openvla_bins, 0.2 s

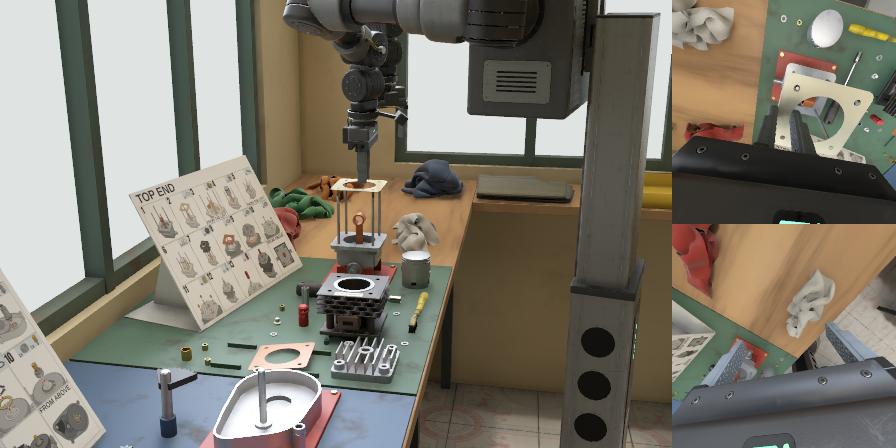R 122 -228 2015, 2 96 28, 82 -17 54, 110. L 63 -109 1784, 1 95 32, -24 31 -92, 18. Base. Camera 1435, -1 -96 -28

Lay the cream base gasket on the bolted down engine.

128 128 128 128 128 128 255 129 132 129 128 128 128 38 128 128 128
